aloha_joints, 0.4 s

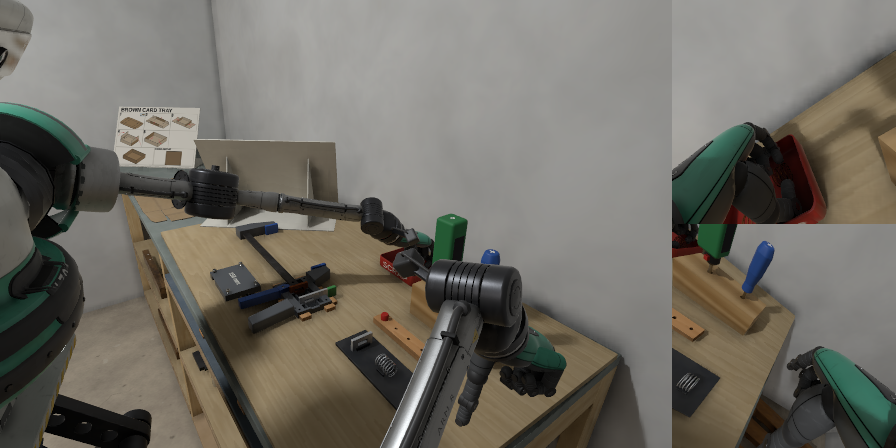R joints 52 38 -36 98 43 -80 23, 585 -189 126, 0 1 -100, 98 21 0, 71, tips 15 -12 123, 15 105 124, 7 43 75, -9 40 66, -21 39 59. L joints 74 22 -74 39 42 -38 46, 759 244 20, 20 -3 -98, -96 -22 -19, 12, tips 19 -27 106, 18 -65 106, 7 -44 67, -10 -42 60, -21 -40 54. Torso joints 281. Base. Camera 276 -452 508, 32 86 -40, 94 -35 0
[1.289, 0.383, -1.287, 0.682, 0.735, -0.666, 0.807, 0.13, 0.019, -0.027, 0.106, 0.018, -0.065, 0.106, 0.007, -0.044, 0.067, -0.010, -0.042, 0.060, -0.021, -0.040, 0.054, 0.900, 0.670, -0.634, 1.706, 0.757, -1.389, 0.397, 0.74, 0.015, -0.012, 0.123, 0.015, 0.105, 0.124, 0.007, 0.043, 0.075, -0.009, 0.040, 0.066, -0.021, 0.039, 0.059, 0.281, 0.000, 0.000, 0.000]

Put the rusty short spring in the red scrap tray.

[1.338, 0.444, -1.334, 0.786, 0.770, -0.727, 0.840, 0.27, 0.018, -0.019, 0.107, 0.016, -0.075, 0.109, 0.007, -0.044, 0.067, -0.010, -0.042, 0.059, -0.021, -0.040, 0.054, 0.899, 0.671, -0.634, 1.708, 0.757, -1.389, 0.398, 0.74, 0.015, -0.012, 0.123, 0.015, 0.105, 0.124, 0.007, 0.043, 0.075, -0.009, 0.040, 0.066, -0.021, 0.039, 0.059, 0.281, 0.000, 0.000, 0.000]
